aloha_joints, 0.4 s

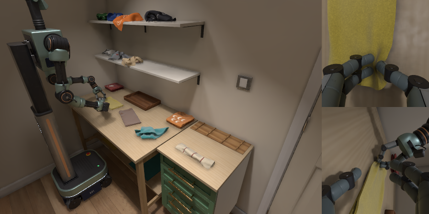R joints -16 2 76 84 -69 -102, 329 -40 77, 24 92 -30, 31 22 92, 44, tips 0 -31 146, 12 31 147, -12 30 147. L joints -6 -8 86 11 -66 -9, 429 116 28, 25 -30 -92, -96 3 -27, 3, tips 0 10 144, 12 -10 146, -12 -10 146. Torso joints 878. Base. Camera -255 -1495 816, 60 65 -48, 72 -69 -3
[-0.111, -0.136, 1.505, 0.200, -1.149, -0.164, 0.02, 0.000, 0.010, 0.144, 0.012, -0.010, 0.146, -0.012, -0.010, 0.146, -0.273, 0.042, 1.321, 1.461, -1.209, -1.782, 0.35, 0.000, -0.031, 0.146, 0.012, 0.031, 0.147, -0.012, 0.030, 0.147, 0.878, 0.000, 0.000, 0.000]

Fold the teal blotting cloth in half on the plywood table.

[-0.089, -0.132, 1.497, 0.199, -1.225, -0.135, 0.16, 0.000, 0.021, 0.145, 0.012, -0.020, 0.146, -0.012, -0.019, 0.147, -0.274, 0.042, 1.322, 1.461, -1.209, -1.782, 0.35, 0.000, -0.031, 0.146, 0.012, 0.030, 0.147, -0.012, 0.030, 0.147, 0.878, 0.000, 0.000, 0.000]
